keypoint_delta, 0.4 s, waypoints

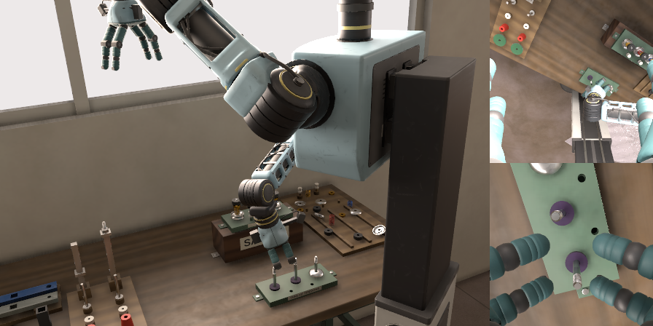R 67 694 1014, 29 96 5, 14 1 -99, 27, tips 19 -21 109, 19 22 109, -19 22 109, -19 -22 109. L -275 171 1112, 0 100 0, 60 0 80, 112, tips 19 66 131, 19 -66 131, -19 -66 131, -19 66 131. Base. Camera 777, -2 37 93, 100 5 0

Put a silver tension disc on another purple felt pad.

R586464618515499488494498478t500498500i500502500m500502500r500498500 L501500501499500500499499500 B500500500
